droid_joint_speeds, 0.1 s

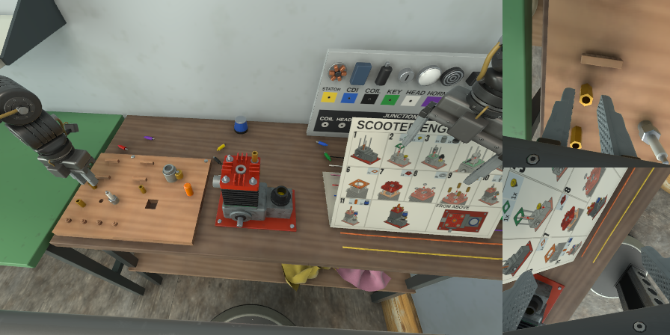R joints 140 46 -131 125 -70 26 -150, 428 -341 266, 0 0 -100, -76 -65 0, 110. L joints 97 60 -120 90 -66 4 -67, 490 504 39, 0 0 -100, -11 -99 0, 25. Torso joints 741. Base. Camera 124 4 606, 61 3 -79, 5 -100 0

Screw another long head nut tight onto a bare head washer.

[0.01, 0.01, 0.00, 0.01, 0.00, 0.00, 0.01, 0.00, -0.07, -0.01, 0.00, -0.02, 0.06, -0.03, -0.01, 0.77, 0.000, 0.000, 0.000, 0.00]
